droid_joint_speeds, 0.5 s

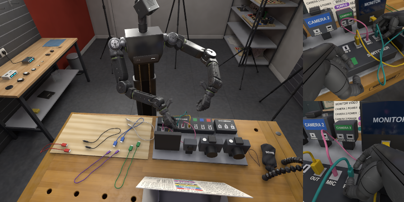R joints 38 1 -53 70 1 -42 94, 612 124 59, 22 69 -69, 96 -29 2, 12, tips 14 23 90, 14 57 91, 6 37 62, -9 34 55, -18 33 51. L joints 40 62 -49 89 99 -52 2, 521 285 101, -23 -46 -85, -95 29 10, 9, tips 15 -24 90, 15 -55 92, 6 -36 62, -8 -34 55, -18 -33 50. Torso joints 847. Base. Camera 1271 -134 925, -73 10 -68, 17 98 -4

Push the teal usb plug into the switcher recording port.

[0.11, -0.01, -0.04, 0.08, 0.15, -0.26, -0.14, 0.85, 0.000, 0.000, 0.000, 0.000, -0.002, 0.000, 0.000, 0.000, 0.000, 0.000, 0.000, 0.000, -0.002, -0.001, -0.001, -0.01, 0.01, 0.00, 0.01, 0.00, 0.00, 0.00, 0.89, 0.000, 0.000, 0.000, 0.000, 0.000, 0.000, 0.000, 0.000, 0.000, 0.000, 0.000, 0.000, 0.000, 0.000, 0.000, 0.001, 0.000, 0.000, 0.000]
